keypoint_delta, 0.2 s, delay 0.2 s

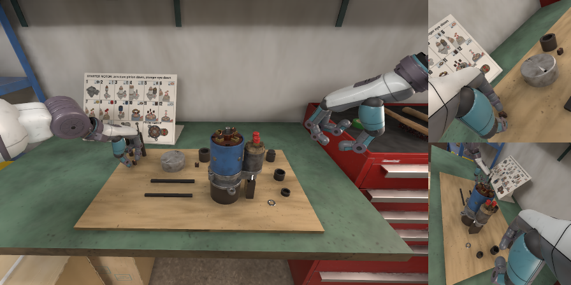R 268 228 360, 1 100 1, -72 0 69, 7, tips 24 39 134, 26 78 136, 9 54 93. L -290 399 545, 3 100 8, -40 9 -91, 6, tips 21 -39 153, 24 -77 155, 9 -54 93. Base. Camera 435, 0 52 86, 100 0 0

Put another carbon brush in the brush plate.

R500500500t500500500i500500500m500500500 L500504500502500504498500496t500498500i500503500m500500500 B500500500
